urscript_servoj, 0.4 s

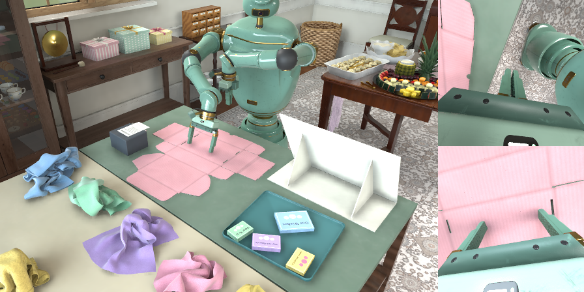R joints 103 -2 -109 55 101 -76 92, 673 -2 798, 36 -4 -93, -12 -99 0, 110. L joints 117 7 -101 112 127 -91 37, 373 -27 879, -5 0 -100, -100 3 5, 4. Torso joints 207. Base. Camera 1829 747 1625, -74 -42 -52, -50 87 1
servoj([1.7943, -0.0278, -1.9099, 0.9672, 1.7580, -1.3337, 1.6051]) # right
rq_move(1) # right
servoj([2.0351, 0.1299, -1.7653, 1.9598, 2.2236, -1.5844, 0.6530]) # left
rq_move(246) # left
set_torso([0.207])
set_base([0.000, 0.000, 0.0000])

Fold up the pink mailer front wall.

servoj([1.8320, 0.1215, -1.9196, 1.2681, 1.8162, -1.3741, 1.6698]) # right
rq_move(0) # right
servoj([2.0355, 0.1298, -1.7652, 1.9583, 2.2251, -1.5855, 0.6518]) # left
rq_move(239) # left
set_base([0.000, 0.000, -0.0005])
